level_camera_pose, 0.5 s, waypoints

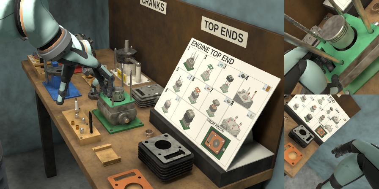R -110 316 637, 0 100 0, 89 0 46, 81, tips 13 -10 103, 18 89 104, 3 90 105. L -145 610 1232, -13 99 -5, -89 -14 -44, 4, tips 14 -25 91, 16 -48 90, 5 -37 58. Base. Camera 1477, 1 44 90, 100 -2 0
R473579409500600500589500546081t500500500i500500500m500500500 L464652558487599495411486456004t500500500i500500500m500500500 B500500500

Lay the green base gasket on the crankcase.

L464653558487599495411486456014t500504499i499490501m500500504
